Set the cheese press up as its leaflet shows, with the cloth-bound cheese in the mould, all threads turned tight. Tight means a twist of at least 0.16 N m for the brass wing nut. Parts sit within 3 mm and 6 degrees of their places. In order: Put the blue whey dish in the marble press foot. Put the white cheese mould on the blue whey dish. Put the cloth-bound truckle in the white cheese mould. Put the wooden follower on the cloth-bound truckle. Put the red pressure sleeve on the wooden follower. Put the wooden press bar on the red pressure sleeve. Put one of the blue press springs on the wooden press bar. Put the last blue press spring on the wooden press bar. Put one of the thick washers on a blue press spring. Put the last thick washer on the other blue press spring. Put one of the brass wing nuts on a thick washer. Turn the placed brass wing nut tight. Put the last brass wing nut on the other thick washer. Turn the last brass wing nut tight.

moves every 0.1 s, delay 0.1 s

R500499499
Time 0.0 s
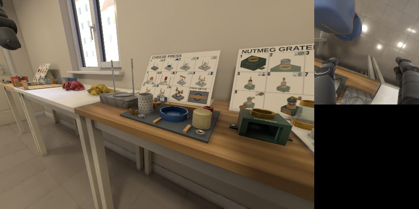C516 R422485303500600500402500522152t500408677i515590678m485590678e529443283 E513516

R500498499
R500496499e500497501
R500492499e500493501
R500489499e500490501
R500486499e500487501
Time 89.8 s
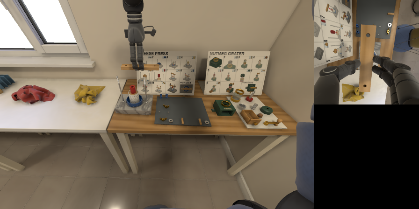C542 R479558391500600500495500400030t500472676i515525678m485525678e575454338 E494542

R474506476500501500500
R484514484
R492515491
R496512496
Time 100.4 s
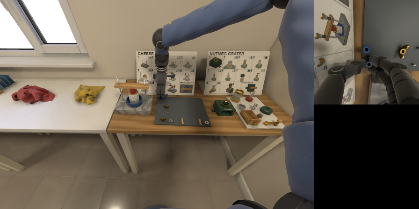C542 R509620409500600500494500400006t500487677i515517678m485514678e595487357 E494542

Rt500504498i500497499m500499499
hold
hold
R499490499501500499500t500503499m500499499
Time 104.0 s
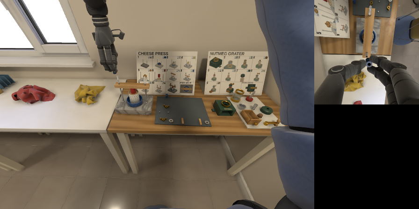C542 R447561390500600500494500400004t500488676i515517678m485512678e546458342 E494542

R503503501
R502503501499500500500
R501503500
R500504500
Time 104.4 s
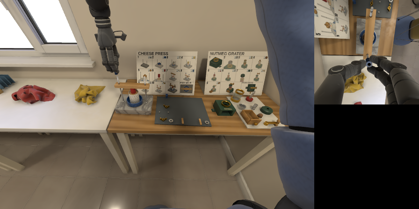C542 R448563391500600498494498400004t500488676i515517678m485512678e547459343 E494542

R499504499
R499503499
R499502499
R499502499i500495498
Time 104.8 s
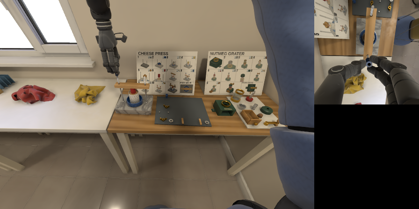C542 R449565391500600498494498400004t500488676i515517678m485512678e547460344 E494542

R499502498
R499502498
R499501499
R499501499
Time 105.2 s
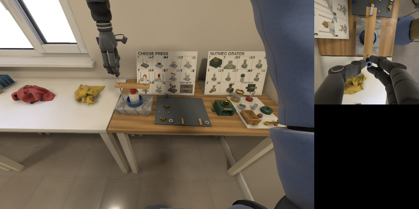C542 R449566391500600498494498400004t500488676i515516678m485512678e548461344 E494542

R499503499
R499504499
R499504499
R499504499
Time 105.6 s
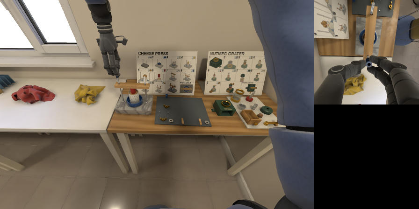C542 R449568391500600498494498400004t500488676i515516678m485512678e548462345 E494542

R499504498
R499504498
R499504499
R499505499
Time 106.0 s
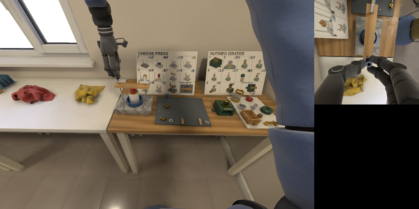C542 R449570391500600498494498400004t500488676i515516678m485512678e548463346 E494542

R499505499
R499504498e497502502
R500504498e497501501
R499504498
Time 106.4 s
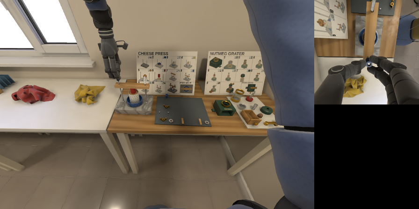C542 R449572391500600498494498400004t500488676i515516678m485512678e548464347 E494542

R499505499
R499505499
R499504499
R499504499
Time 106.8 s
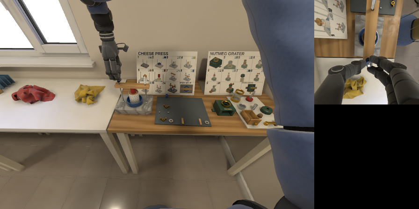C542 R449575391500600498494498400004t500488676i515516678m485512678e548464347 E494542

R499504499
R499504499
R499504499
R499504498
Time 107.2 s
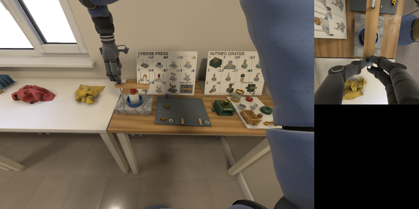C542 R449577391500600498494498400004t500488676i515516678m485512678e548466348 E494542

hold
hold
R500499499
hold
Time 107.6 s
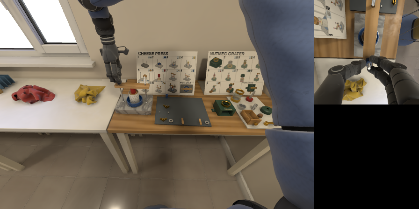C542 R449578391500600498494498400004t500488676i515516678m485512678e548466349 E494542

R499499499t500502499i500497499
Rt500501500i500499500m500499500
R499498499t500499500i500501500m500501500
R499497499t500498500i500502500m500503500
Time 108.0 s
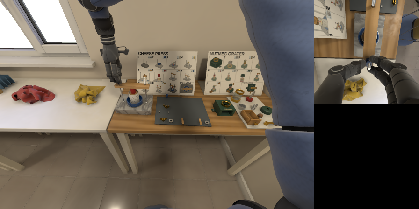C542 R449578391500600498494498400005t500487677i515517678m485512678e548466349 E494542

R499496499t500497500i500503500m500504500
R499489498t500496500i500504500m500505500
R501481499501500500500t500487500i500512500m500512500
R508471501502500500500t500486500i500511500m500513500
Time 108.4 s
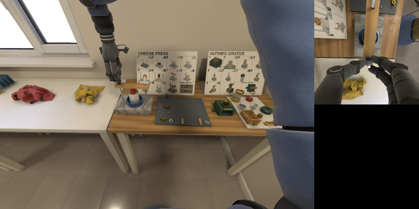C542 R449575391500600499494499400013t500483677i515520678m485517678e548466348 E494542

R518467503i500506500
R532470507
R544478511t500498500e531488491
R550488513e535492493
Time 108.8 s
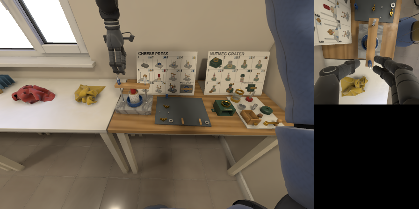C542 R459563394500600500494500400035t500471677i515529678m485528678e555459344 E494542

R551495513e537497496
R551503513e537502499
R550508512
R549513512
